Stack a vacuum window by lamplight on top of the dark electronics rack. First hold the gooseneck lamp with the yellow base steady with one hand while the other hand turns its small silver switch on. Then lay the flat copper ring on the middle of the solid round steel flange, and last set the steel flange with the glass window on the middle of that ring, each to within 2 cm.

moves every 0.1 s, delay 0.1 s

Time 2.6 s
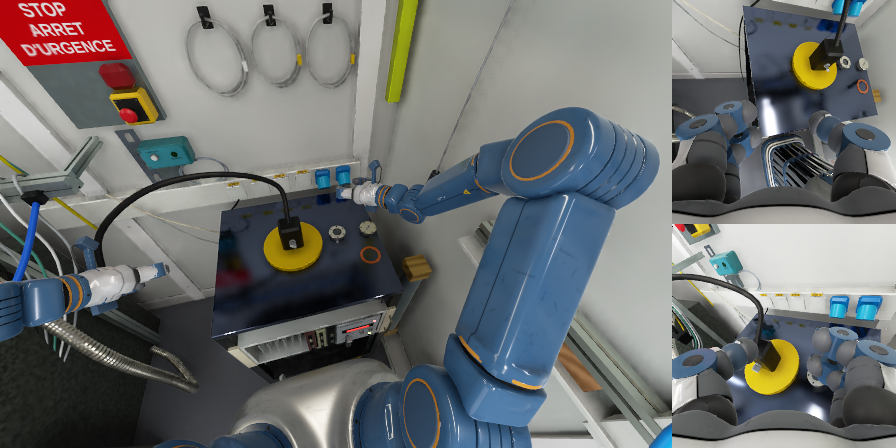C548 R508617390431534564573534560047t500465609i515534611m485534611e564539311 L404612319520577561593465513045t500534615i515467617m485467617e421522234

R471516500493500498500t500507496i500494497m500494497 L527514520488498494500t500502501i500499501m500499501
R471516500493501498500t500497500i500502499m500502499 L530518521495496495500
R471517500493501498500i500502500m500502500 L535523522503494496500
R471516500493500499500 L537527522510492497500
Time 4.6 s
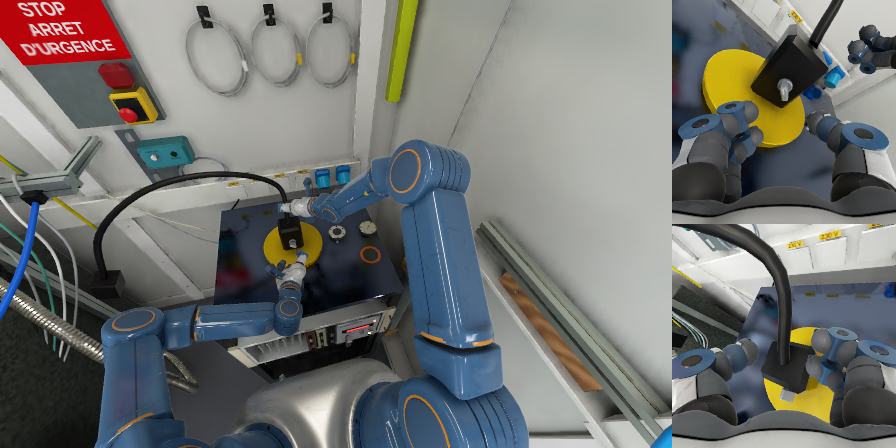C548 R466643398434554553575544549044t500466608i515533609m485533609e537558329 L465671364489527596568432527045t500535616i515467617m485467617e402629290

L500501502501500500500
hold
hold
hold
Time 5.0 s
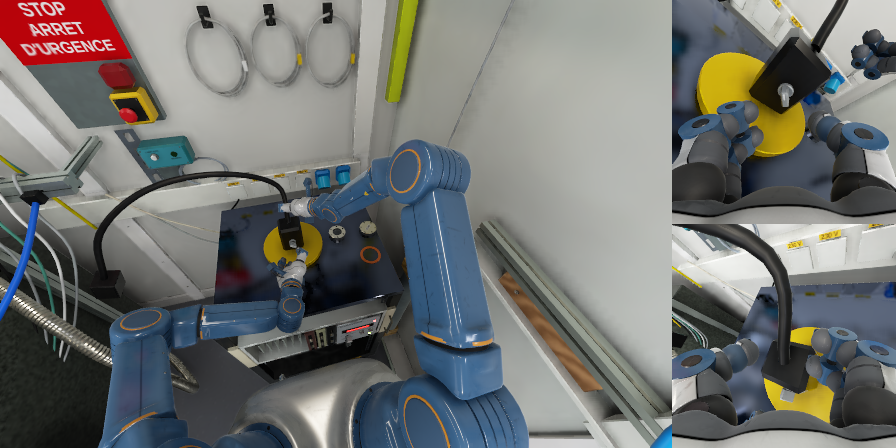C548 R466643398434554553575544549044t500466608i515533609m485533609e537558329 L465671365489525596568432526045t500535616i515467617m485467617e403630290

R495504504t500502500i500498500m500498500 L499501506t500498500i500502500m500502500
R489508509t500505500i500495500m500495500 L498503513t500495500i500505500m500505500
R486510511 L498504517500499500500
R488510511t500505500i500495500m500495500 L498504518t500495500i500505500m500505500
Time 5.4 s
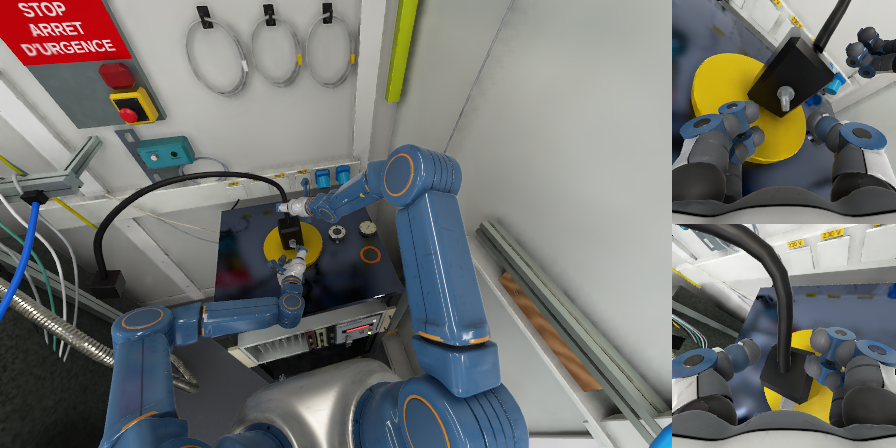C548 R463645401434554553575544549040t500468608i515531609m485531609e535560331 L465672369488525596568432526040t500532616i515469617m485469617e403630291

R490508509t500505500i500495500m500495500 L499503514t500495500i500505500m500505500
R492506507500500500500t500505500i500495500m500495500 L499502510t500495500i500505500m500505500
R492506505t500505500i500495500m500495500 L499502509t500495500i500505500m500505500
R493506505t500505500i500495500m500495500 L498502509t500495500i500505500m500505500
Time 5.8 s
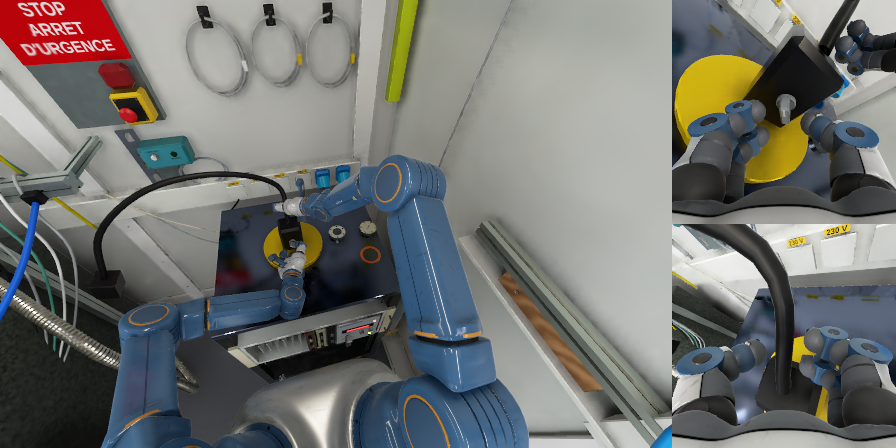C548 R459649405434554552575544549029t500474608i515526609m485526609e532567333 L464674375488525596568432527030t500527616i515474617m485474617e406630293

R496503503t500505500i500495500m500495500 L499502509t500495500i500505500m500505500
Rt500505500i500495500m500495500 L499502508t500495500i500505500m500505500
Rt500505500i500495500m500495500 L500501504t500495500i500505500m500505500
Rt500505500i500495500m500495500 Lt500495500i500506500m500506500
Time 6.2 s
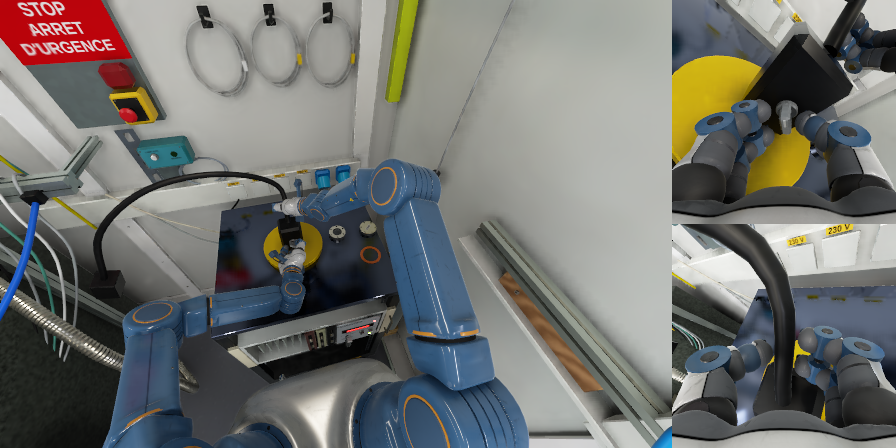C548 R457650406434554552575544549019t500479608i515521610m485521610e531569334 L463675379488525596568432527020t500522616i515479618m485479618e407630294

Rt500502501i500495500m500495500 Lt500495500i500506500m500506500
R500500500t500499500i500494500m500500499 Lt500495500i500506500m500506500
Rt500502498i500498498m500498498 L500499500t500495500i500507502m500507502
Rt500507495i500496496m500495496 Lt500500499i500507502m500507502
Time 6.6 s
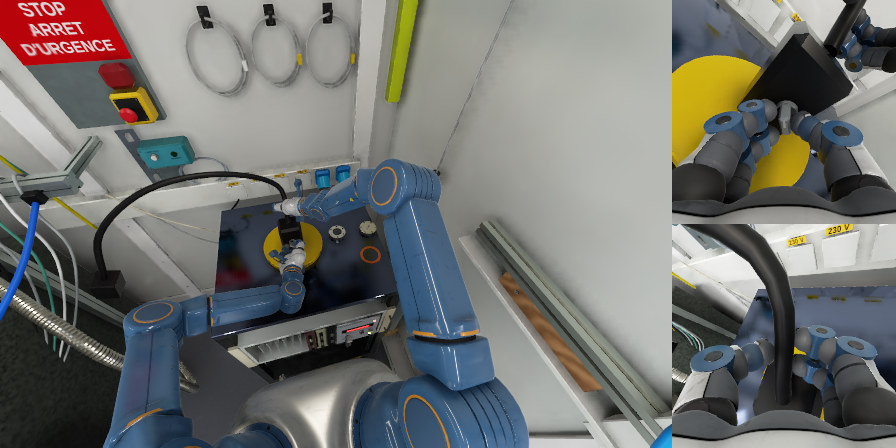C548 R457650406434554553575544549015t500480609i515517610m485518610e531569334 L463675379488525596568432527009t500517616i515485618m485485618e407630294

Rt500511492i500494494m500491495 Lt500501499i500508500m500508500
Rt500511493i500493495m500491495 Li500503498
L500500500499500503500t500495498i500504497m500504497
L501499500497500509500t500488494i500508495m500507495
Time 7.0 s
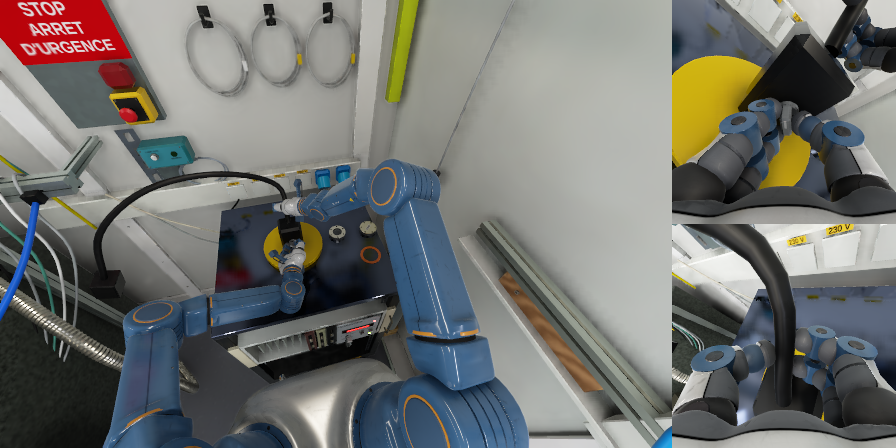C548 R457651406434554552575544549012t500482607i515517609m485518609e531569334 L463675379487526596569433527006t500518616i515488620m485490620e408629294

L501499499496500515500t500486493i500510495m500508495
L500499499496500518500t500488494i500511494
L500500499496500518500t500488493i501514492m501509495
L500500499495500519500t500487492i501516491m502510494
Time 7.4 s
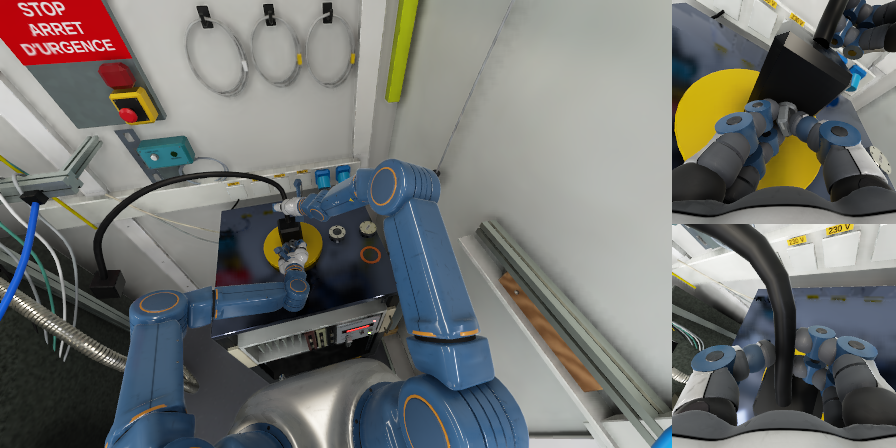C548 R457651406434554552575544549012t500482607i515517609m485518609e531569334 L463675379482527594582451530004t500515615i514487621m484490619e410626298

L500500499495500519500t500485491i501517490m502511493
L500500499495500519500
L500500499495500519500
L500500499495500519500t500486491
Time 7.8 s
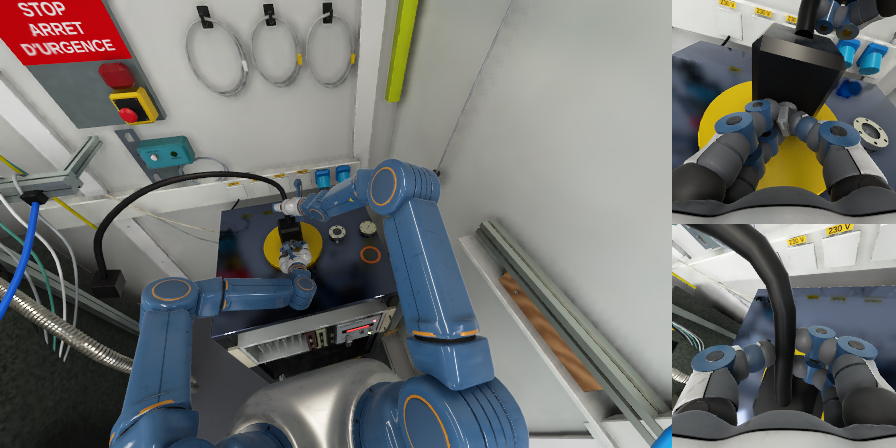C548 R457651406434554552575544549012t500482607i515517609m485517609e531569334 L464675380473527592593481533004t500515616i515487621m484490619e417620304

L500500499495500519500
L500500499495500519500
L500500499495500519500
L500500499495500519500
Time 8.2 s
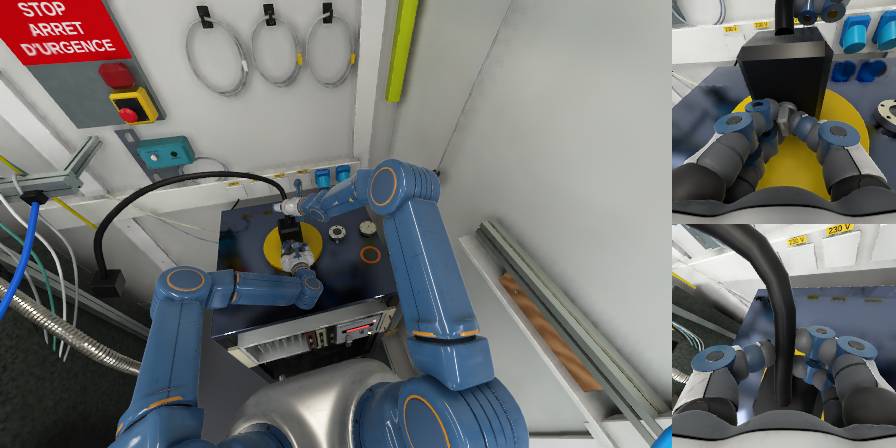C548 R457651406434554553575544549012t500482607i515517609m485517609e531569334 L464675379465525590594511533004t500515616i515487621m484490619e423617308

L501500499495500519500
L501500499495500519500
L501500499496500518500e514499505
Re506503502 L500500499496500518500
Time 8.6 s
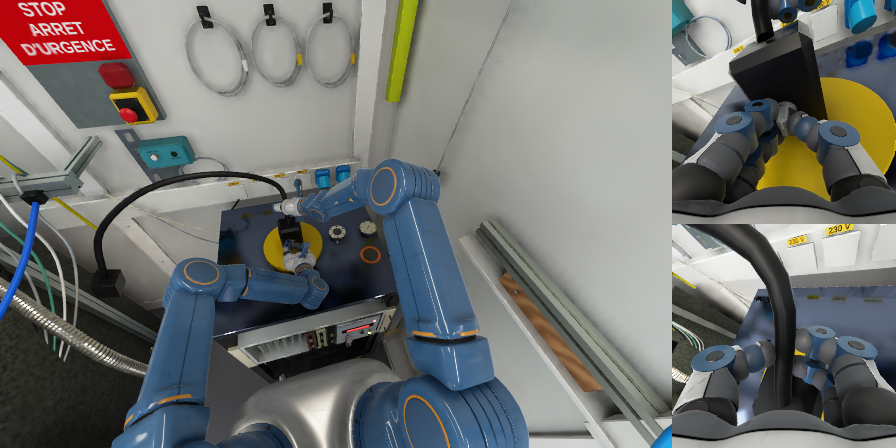C548 R457651406434554552575544549012t500482607i515517609m485517609e531569334 L464675379459520589587539531004t500515615i515487621m484490619e429615311

L500500500495500519500
L500500500495499519500
L500500500495500519500
L500500499495500519500i501518489m502510494
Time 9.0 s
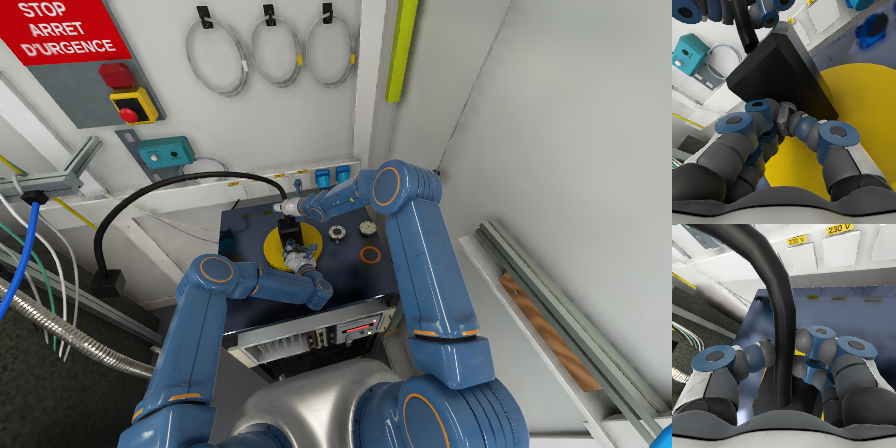C548 R457651406434554553575544549012t500482607i515517609m485517609e532570335 L464675380454513588572564528004t500515615i515487621m484490619e436614314

L500500499495500518500
L500500500496499516500
L501500500497500512500
hold
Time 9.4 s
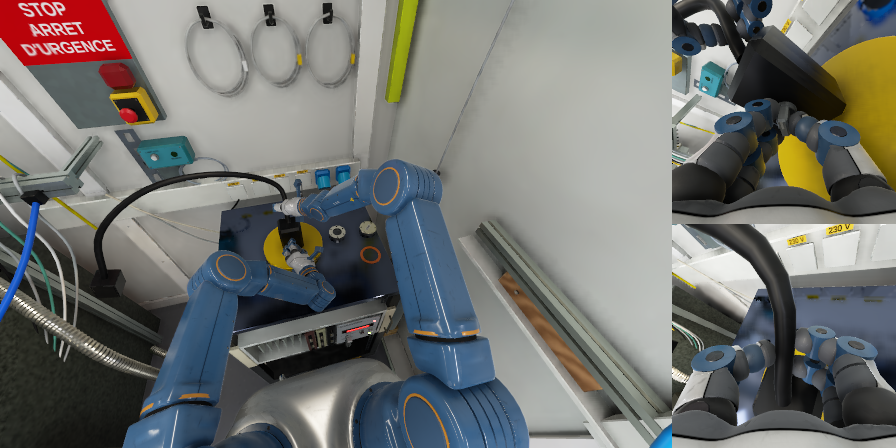C548 R457651406434554553575544549012t500482607i515517609m485517609e532570335 L464675380452507587555580524004t500515615i515487621m484490619e441614315

hold
Rt500507495i500494496m500494496 L500500499t500489493i501514492m502508496
R501499499t500502499i500498499m500498499 L501500497t500496498i500505498m501503499
R502498498t500499500i500501500m500501500 L502500491t500501500i500499499m500499499
R504496497t500499500 L504500485i500498498m500496499
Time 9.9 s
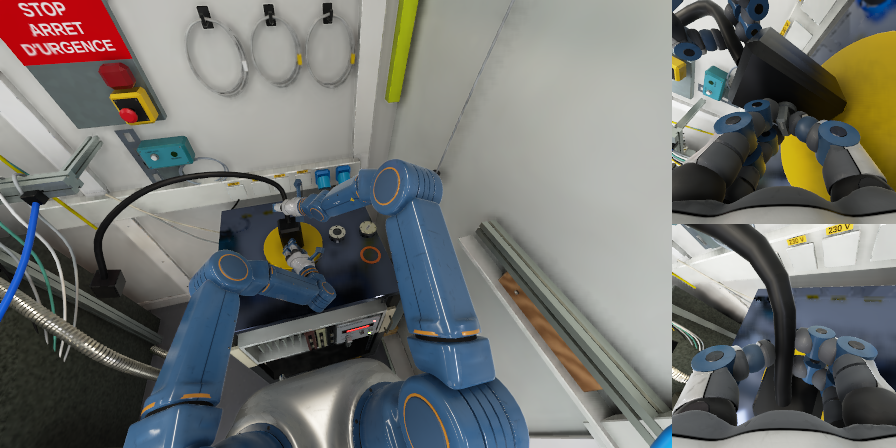C548 R458651406434554552575544549013t500481607i515517609m485518609e533569334 L464675379452507587554581524005t500515616i515486621m484489620e441613315

R509491493t500498500i500502500m500502500 L505500481t500502499i500496499m500497497
R515487488t500498499i500503499m500502499 L506499481500500499500t500502499i500497497m500496498
R523485483t500495500i500506500m500506500 L509498482499502496500t500506500i500494498m500492499
R529486482499500499500t500489500i500512500m500511500 L512497482497504492500t500511500i500489498m500487500
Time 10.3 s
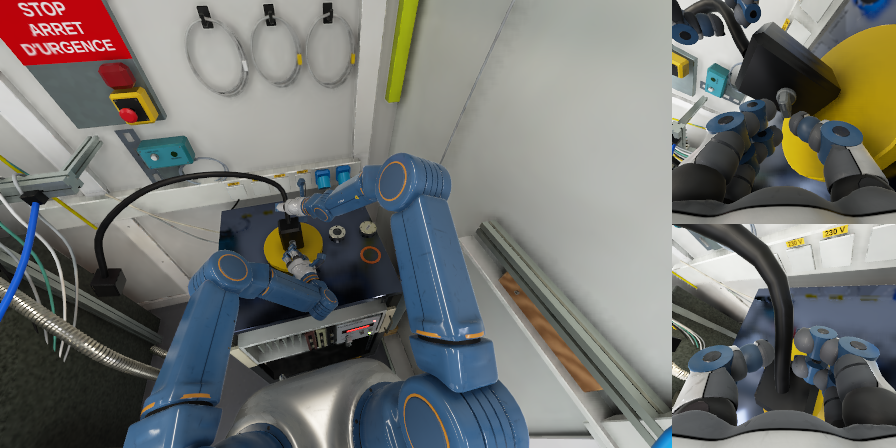C548 R462648403434554553575544548017t500480608i515518609m484519609e535565333 L466675372452508587555581523009t500517615i515483619m484487617e441613315

R535492484494502495500t500484502i500516502m500516502 L511496482496505488500t500516500i500486499m501483500
R538498486490503491500t500481505i500519505m500519505 L507495481496506485500t500519501i500483500m501481501
R539504489488504489500t500485505i500515505 L498494480496506484500t500520501i500481500m501479501e469488493
R540508491488505488500 L489493479495506484500t500521500i500480500m500478500e461485489
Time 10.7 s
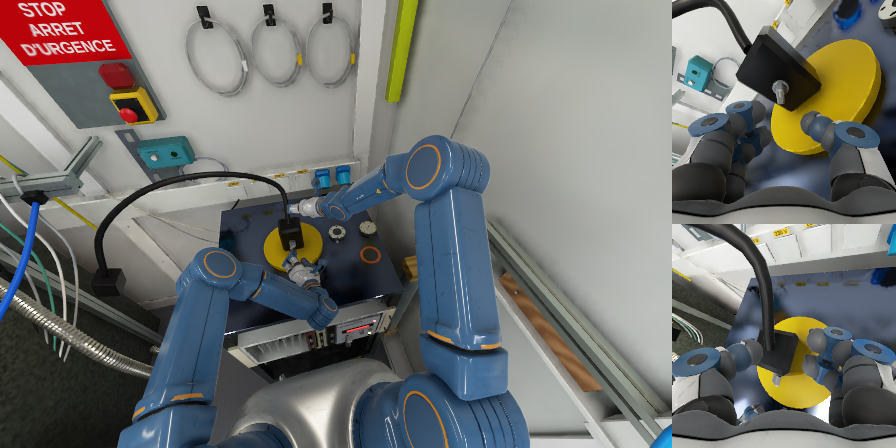C548 R478644396442565549581542542048t500464610i515534612m484535612e548554327 L470673363463522590571569513040t500533616i515470618m485471617e431608313

R541509492488505488500 L478492479495507484500t500521500i500479500m500478500e455479484
R541509491488504489500i500503501 L471491480496507484500t500521499i500479499m500478499e451477478
R541511491487504489500 L470491481496506484500t500520500i500480500m500480500e449475473
R540512491487505488500 L470491482495506485500t500519499i500479499m500479499
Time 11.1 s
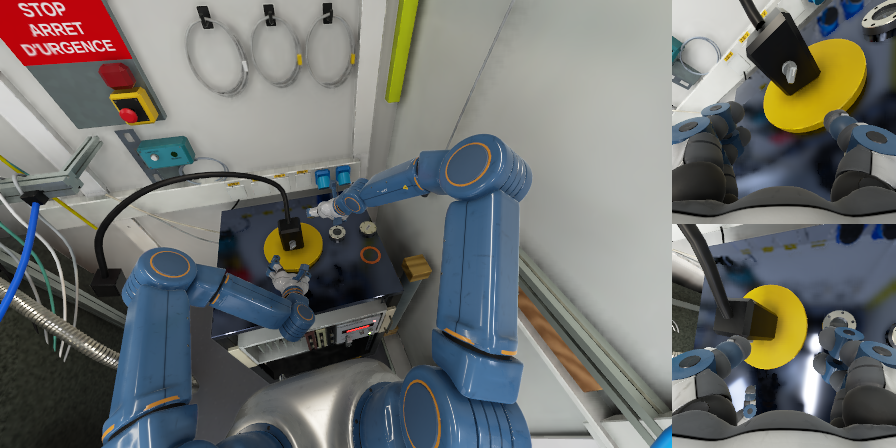C548 R494648392456580541589534530061t500457613i515541614m484541614e559555326 L461670355477534591585552502080t500553616i515450618m485450618e416601307

R538514492488505488500 L470492483495507485500t500512499
R537517493488504489500 L470492483495507484500
R536522493488504489500 L470491483496507484500t500502500
R536525493489504489500 L471491483496507485500
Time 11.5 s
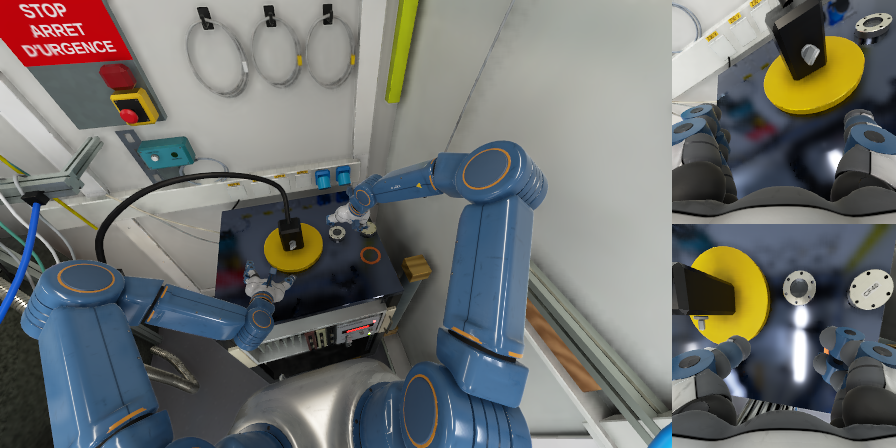C548 R512655389473593527596523518062t500457613i515542615m484542614e565558326 L448667348495545589595530490115t500570616i515430617m485430617e396589292

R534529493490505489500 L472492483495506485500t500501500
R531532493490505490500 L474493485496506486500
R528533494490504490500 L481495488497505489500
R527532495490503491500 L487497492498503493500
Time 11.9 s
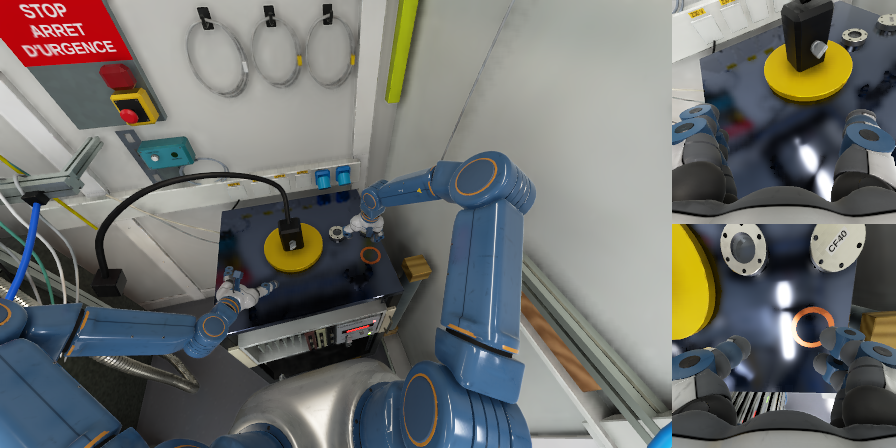C548 R526667386490599512599509508062t500457613i515542615m484542614e565565329 L436663340514549586598507480115t500572616i515429617m485429617e383578271

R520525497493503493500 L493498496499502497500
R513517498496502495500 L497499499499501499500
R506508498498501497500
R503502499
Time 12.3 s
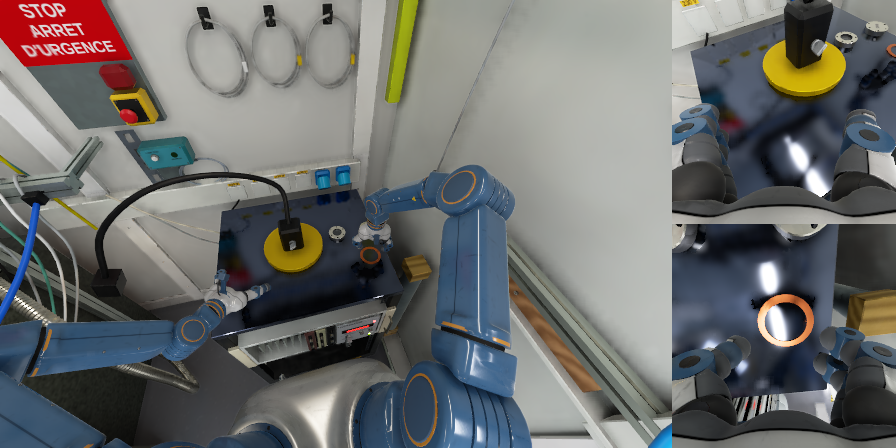C548 R535679384501600500600499504062t500457613i515542615m484542614e563574333 L432663338520550584597500476115t500572616i515429617m485429617e381576263

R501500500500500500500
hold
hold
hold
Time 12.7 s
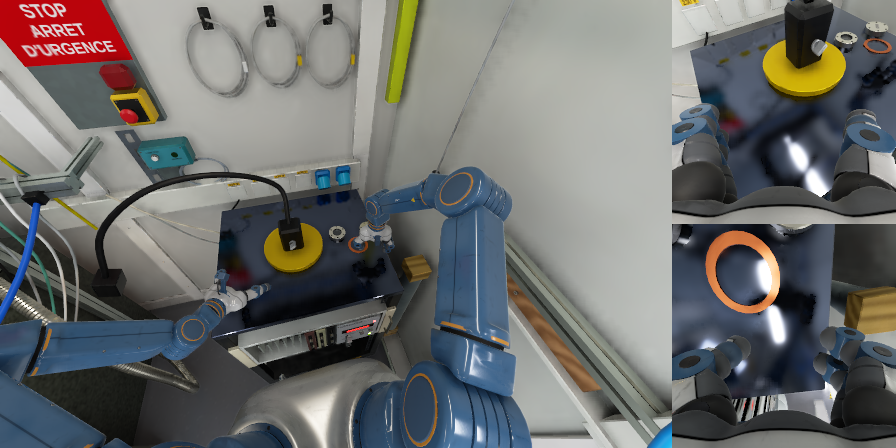C548 R536679384502600500600498503062t500457613i515542615m484542614e563574333 L432663338520550584597500476115t500572616i515429617m485429617e381576264

hold
R493499506
R486499514500499500500
R480500521
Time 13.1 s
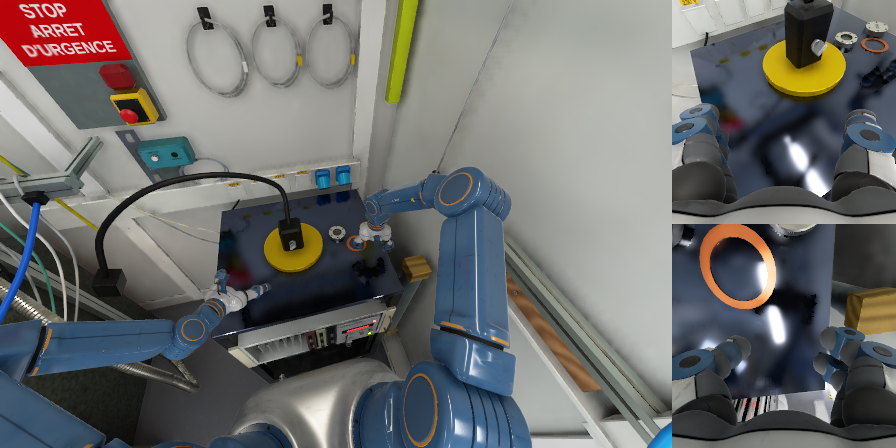C548 R535679386502600500600498503062t500457613i515542615m484542614e563575334 L432663338520550584597500476115t500572616i515429617m485429617e381576264

R478500524500498500500
R481499520
R487499514
R494499507
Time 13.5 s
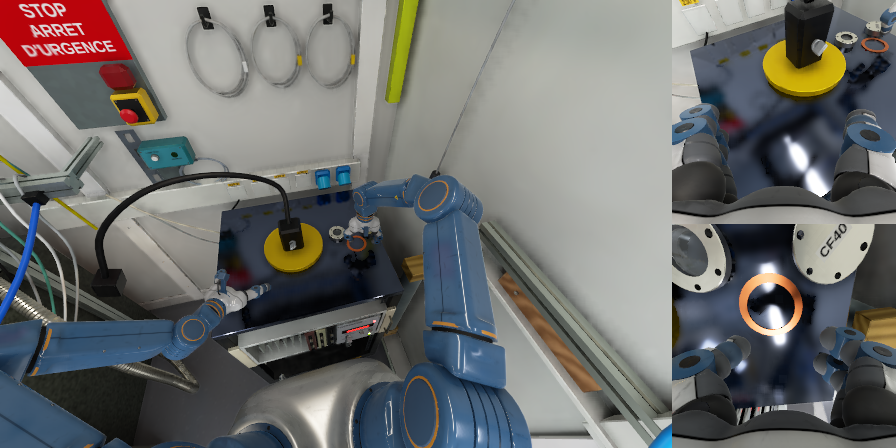C548 R526679395502600500600498506062t500457613i515542615m484542614e555583337 L432663338520550584597500476115t500572616i515429617m485429617e381576263

R498500502
R499500500
hold
hold
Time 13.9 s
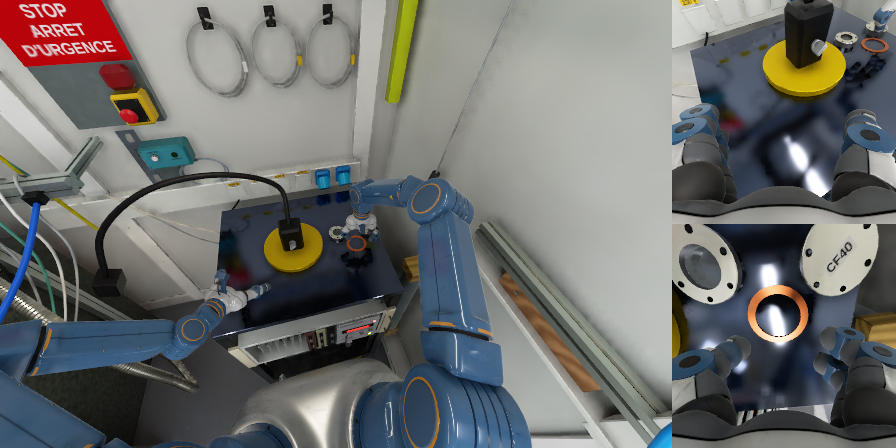C548 R524679397502600500600498506062t500457613i515542615m484542614e553584338 L432663338520550584597500476115t500572616i515429617m485429617e381576264

R498508503
R495517505
R495520505
R497519504
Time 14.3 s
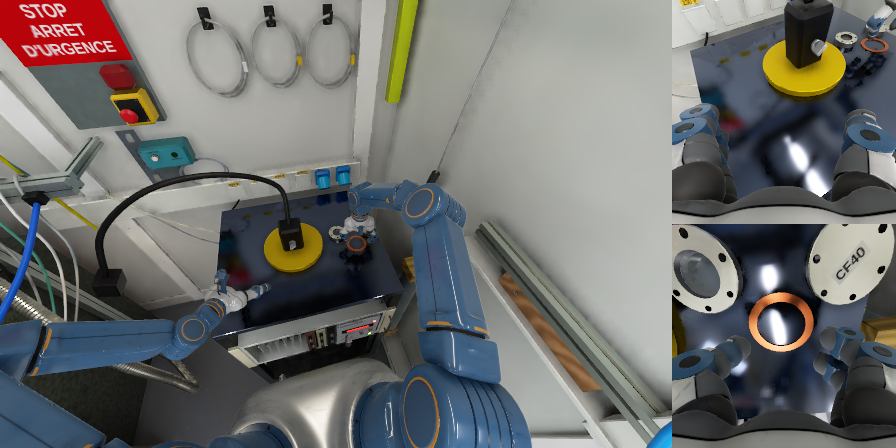C548 R523684398502600500600498506062t500457613i515542615m484542614e551588339 L432663338520550584597500476115t500572616i515429617m485429617e381576264

R499515501
R500511499
R501507500
R500505500
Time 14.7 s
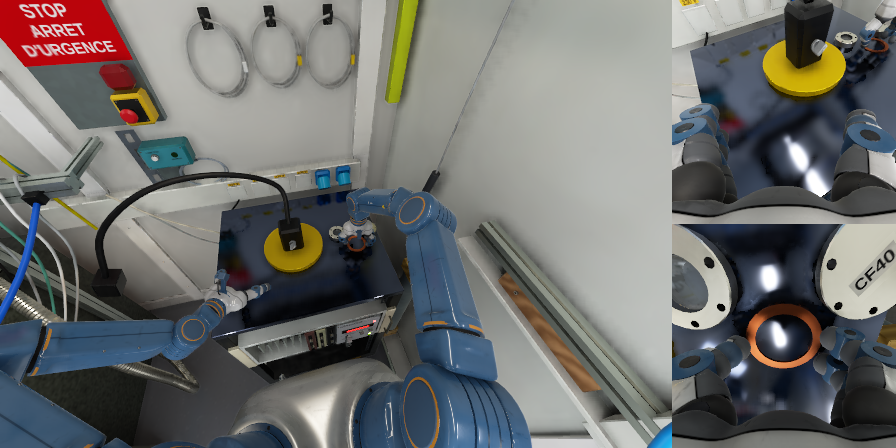C548 R522690399502600500600498506062t500457613i515542615m484542614e549595339 L432663338520550584597500476115t500572616i515429617m485429617e381576264

hold
hold
hold
R500503500t500505497i500495497m500495497
R500505500
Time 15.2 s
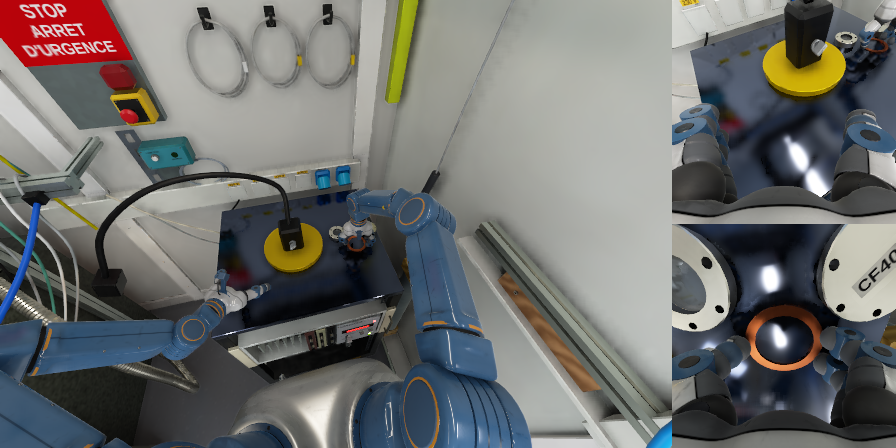C548 R522691399501600500600499506062t500457613i515542615m484542614e549595340 L432663338520550584597500476115t500572616i515429617m485429617e381576264

Rt500505497i500495497m500495497
Ri500501500m500500501
Rt500503500i500498500m500498500
Rt500506500i500496500m500495500
